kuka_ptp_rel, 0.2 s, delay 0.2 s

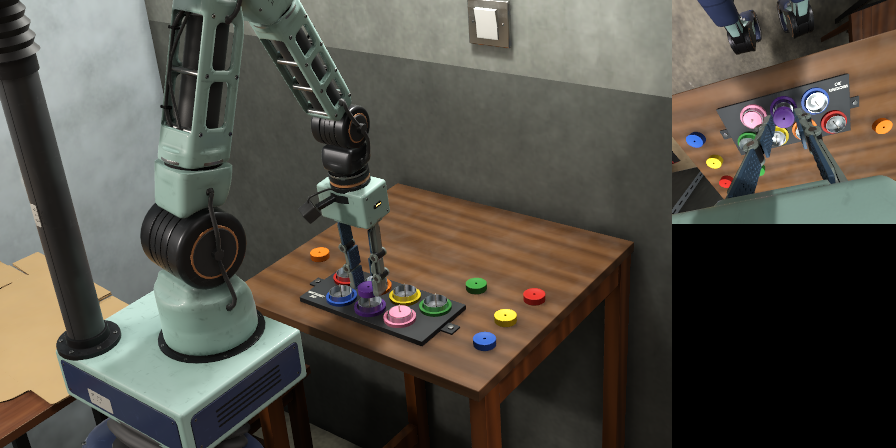R joints 10 12 9 140 -4 23 2, 354 -7 69, 8 0 -100, -1 100 0, 35. Torso joints 341. Base. Camera -661 -924 882, 64 61 -46, 65 -76 -11

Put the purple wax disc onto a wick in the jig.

PTP_REL {A1 -0.39, A2 1.37, A3 -0.43, A4 0.05, A5 -0.55, A6 -1.41, A7 0.47}
GRIP(32.8)
